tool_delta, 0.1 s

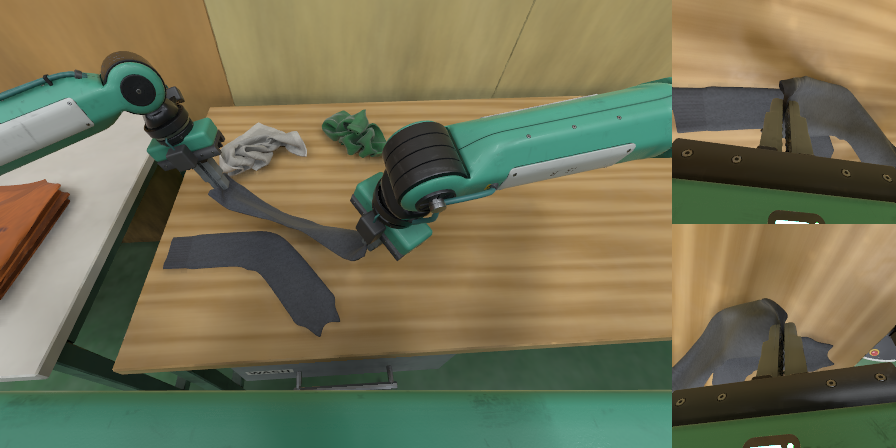R 60 408 280, -15 96 22, 57 26 -78, 3. L -227 408 418, 28 96 2, 96 -28 6, 5. Base. Head 0 52. Camera 1335, 0 79 61, 100 0 0

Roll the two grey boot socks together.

R472500505503499499497 L483473498496500499502 B500500500 E500500
